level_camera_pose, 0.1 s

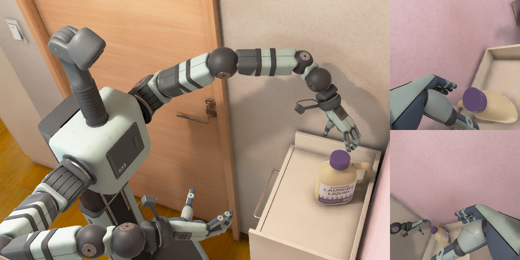R -72 820 533, 47 18 87, 82 27 -50, 81, tips 13 -10 103, 18 89 104, 3 90 105, -11 90 102. L 299 1016 849, 0 100 -1, -67 1 75, 76, tips 13 6 104, 18 -81 107, 3 -85 106, -11 -85 102. Camera 1284, -9 73 68, 99 13 0
R482705383547518587582527450081t500500500i500500500m500500500r500500500 L575754462500600499433501575076t500500500i500500500m500500500r500500500

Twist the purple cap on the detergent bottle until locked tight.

L575754462500600499434500575076t501500500i500496499r500501500
